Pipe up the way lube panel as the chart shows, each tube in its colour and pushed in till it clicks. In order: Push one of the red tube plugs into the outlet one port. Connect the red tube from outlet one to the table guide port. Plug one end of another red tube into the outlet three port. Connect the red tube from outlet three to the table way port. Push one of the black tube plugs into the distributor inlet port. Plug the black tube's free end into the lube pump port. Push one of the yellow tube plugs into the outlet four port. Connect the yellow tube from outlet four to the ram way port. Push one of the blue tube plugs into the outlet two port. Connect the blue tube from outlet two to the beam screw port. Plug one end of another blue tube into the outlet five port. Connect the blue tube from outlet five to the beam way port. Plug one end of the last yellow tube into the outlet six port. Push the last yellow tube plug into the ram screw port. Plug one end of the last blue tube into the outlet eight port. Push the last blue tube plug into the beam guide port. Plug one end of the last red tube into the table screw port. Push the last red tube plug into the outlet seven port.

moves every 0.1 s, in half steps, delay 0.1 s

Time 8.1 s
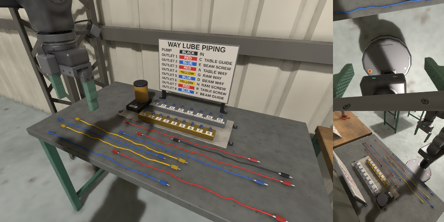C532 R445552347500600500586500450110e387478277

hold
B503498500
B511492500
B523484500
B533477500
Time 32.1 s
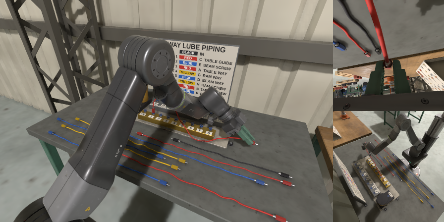C532 R584612383566566464556488582013e486525352

R464444543530522509500
R459450549528522508500
R455460553527522509500
R452470556529520511500
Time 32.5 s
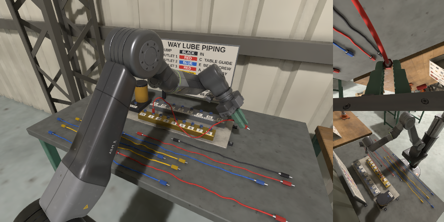C532 R576600393555578470570476567013e481522352

R451480558530520509500
R449486559530522509500
R448488561529522511500
R448490561529522511500
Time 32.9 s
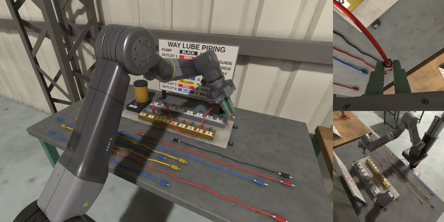C532 R565596406545587480582469549013e477521354

R449492559527522509500
R451492561528520508500
R449492559530520509500
R448490561530520509500
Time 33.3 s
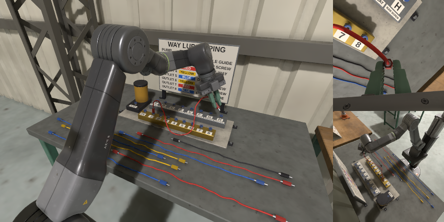C532 R556595418538592491589466530013e474521356

R448490561529522511500
R448492561529522511500
R449492559530520509500
R449490559530520509500
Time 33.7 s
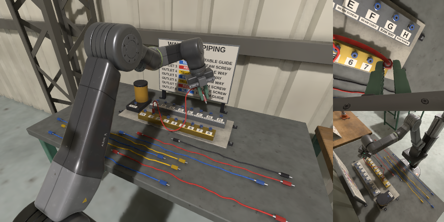C532 R543593433530595508595469505013e469520357

R449490559530520509500
R449492559530520509500
R449492559529522511500
R449492559529522511500
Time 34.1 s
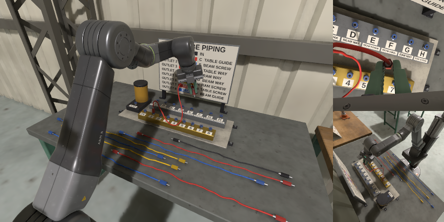C532 R533592445527594522596476487013e466519358

R449498559530520509500
R449502559530520509500
R451516558528520508500
R453530555526518508500
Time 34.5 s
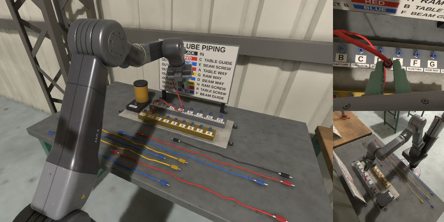C532 R522592459525589538594488467013e461519359

R461548543521514507500
R471560533514510505500
R479570522
R488572513
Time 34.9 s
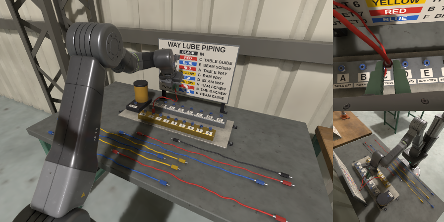C532 R513604470526584548589499455013e458523366

R493558504
R496542502
R499520499
hold
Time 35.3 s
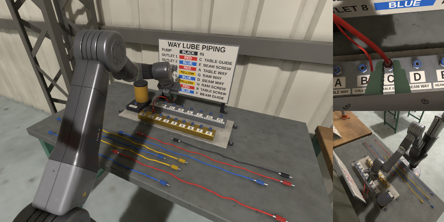C532 R512615471526584548589499455013e459526369

hold
R500498497
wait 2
R500498497
hold
R500498497
hold
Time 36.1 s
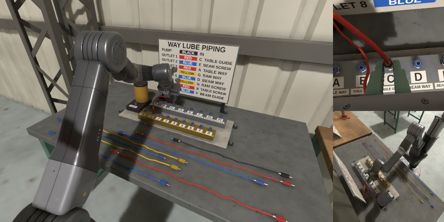C532 R512616471526584548589499455013e459526369

hold
R501500499503500500500
R504504498
R504508498504500501500
R501508499
R500508497
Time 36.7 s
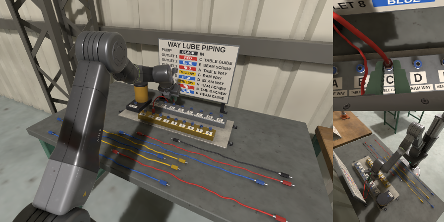C532 R513617471525583550589500455013e459526369

R499510499
R499510499
R500510497
R500514497
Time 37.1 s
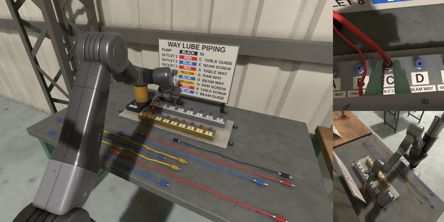C532 R513619471525582551589500455013e459527370

R500516497
R500516497
R500520497
R500524497497500500500
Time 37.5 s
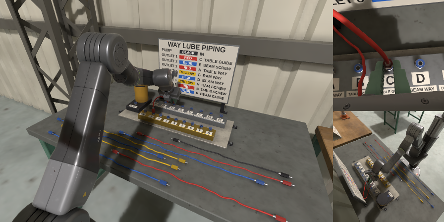C532 R513620471525582551589500455013e460527370

R500528497
R500526497
R500528497
R500534497
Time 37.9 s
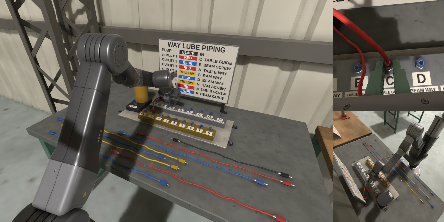C532 R513621471526581552590500455013e460528371

R501500499499500501500
R501498499496500502500
hold
hold
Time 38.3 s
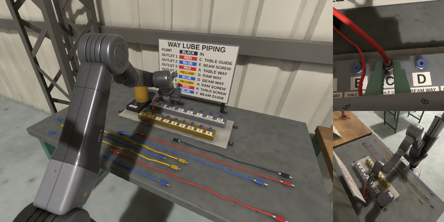C532 R513622472525582551590500455013e460528371

hold
hold
R500494497499500501500
R500492497
hold
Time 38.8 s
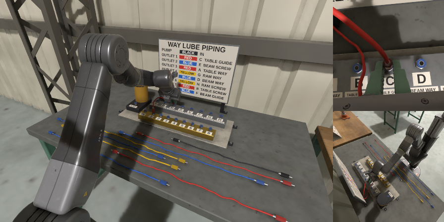C532 R513622472525583550590500456013e460528371

hold
R500498497
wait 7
R500498497500500500511
hold
hold
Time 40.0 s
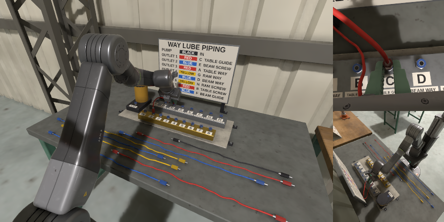C532 R513622472525583551590500455013e460528371

hold
R498492496
R493466485
R488440475
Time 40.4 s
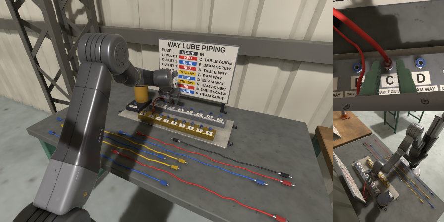C532 R513621471525583551590500455024e460528370

R489430476
R493436485499502501500
R497442492496508510500
R496444493493514519500
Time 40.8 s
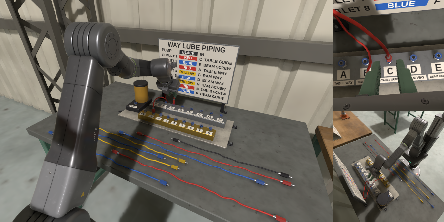C532 R510606467524583550589501454024e457521363

R494448489492518523500
R491450483491520527500
R487456476491522530500
R479464469491522530500
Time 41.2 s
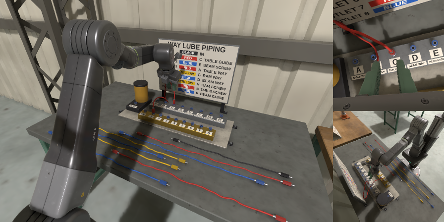C532 R509595464513590541578516440024e458519360

R474472464489520529500
R471480461489520529500
R471488458491522530500
R472492457491522530500
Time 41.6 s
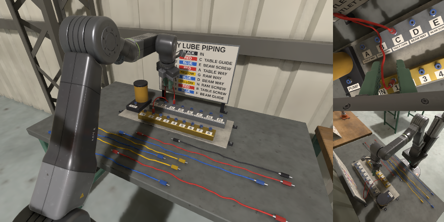C532 R502590456499594533563527427024e458516357

R472496457491522530500
R469500457491522530500
R469500457491522530500
R469502457489520529520
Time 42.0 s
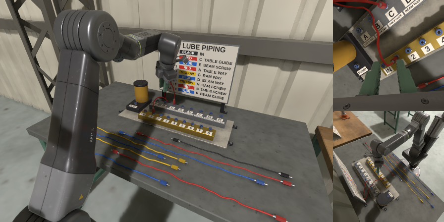C532 R496590447483594528542533416024e459513352

R469502457489520529500
R469502457491522530500
R472504457491522530500
R469506457491520530500
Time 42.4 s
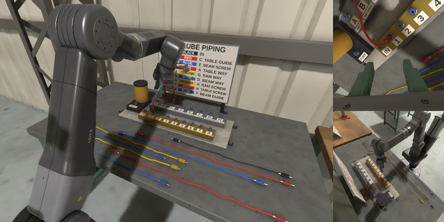C532 R489591438467591526520534408044e460511347

R471508458491520530500
R471510458491522530500
R471514458489522529500
R472518460489520529500
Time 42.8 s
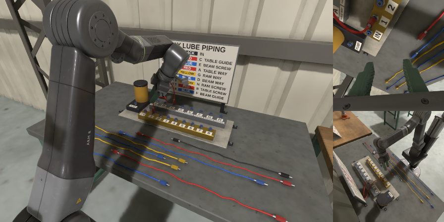C532 R483594429452583527498529404044e461509343

R474524464491520530500
R475528465491522530500
R479534467491522530500
R481538471491522530500
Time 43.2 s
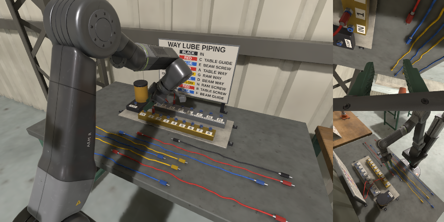C532 R478599422440574529479521404044e462508341

R484542476489520529500
R487546479489520529500
R490548485491520527500
R491546486493518521500
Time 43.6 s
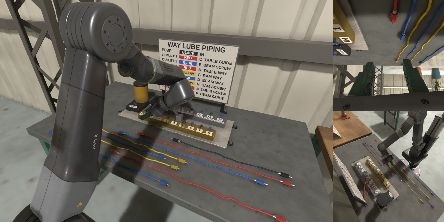C532 R475610417429561536459505409044e469512344

R493544487498510514500
R494538489499504507500
R497520494
R497504497
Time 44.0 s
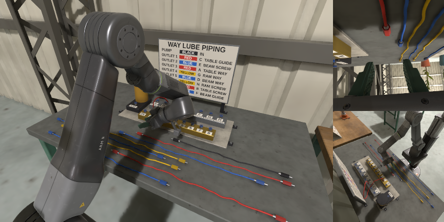C532 R474618416427556538454501411044e473515347

hold
hold
R486522506500500500480
R475544512499500501500
R473556513499498501500
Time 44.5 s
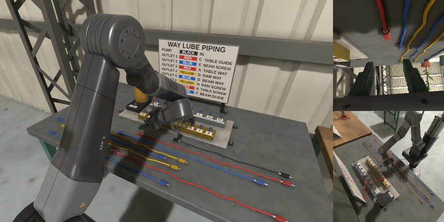C532 R472621417427556538454500411044e473516348

R479558510
R487548505
R494534500
R499516499
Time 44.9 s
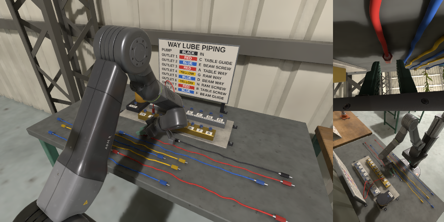C532 R468634419426556537455500411024e476523357

R499504499
hold
R499498499500500500476
hold
hold
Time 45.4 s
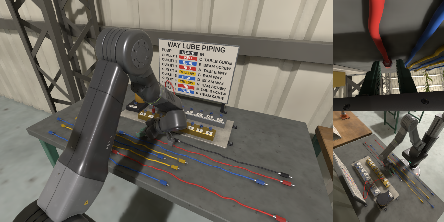C532 R468634419426556537455500411023e476523357

hold
hold
hold
R503480500
R504462501
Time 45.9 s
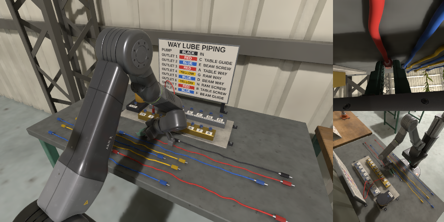C532 R468634419426556537455500411013e476523357

R504458501501496496500
R504464501504492490500
R504468501507486481500
R504468501508482474500
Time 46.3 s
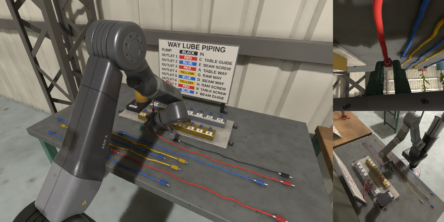C532 R470625419428561534461505408013e472517352

R506468503509478470500
R506468503509478470500
R506470503511478471500
R510470501511478471500
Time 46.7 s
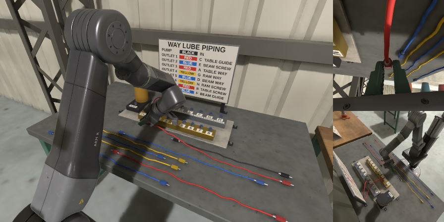C532 R471618420438573528479519404013e465512348

R513470501509478470500
R513470501509478470500
R514474502511478471500
R517474502511478471500
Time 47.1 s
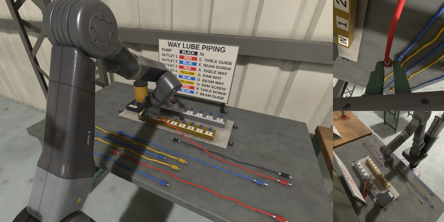C532 R474612421451584525500529404013e459509343

R520478502511478471500
R523480499511478469500
R525484499511480469500
R525486499511480471500
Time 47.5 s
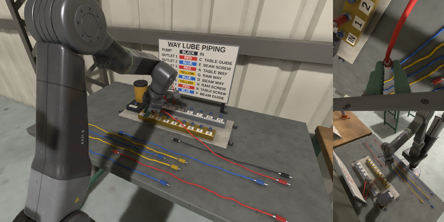C532 R479608421465590524520533408013e456507341

R528492502511478471500
R530494503509478470500
R528496505509478470500
R526498508509478470500
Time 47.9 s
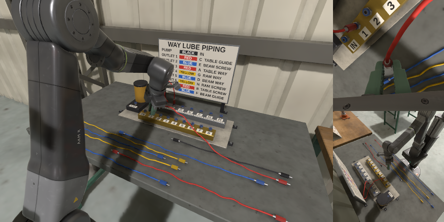C532 R485607422481594527542533415013e453505338

R524502509511480471500
R526504511512480470500
R526506513511478469500
R522508515509478470500
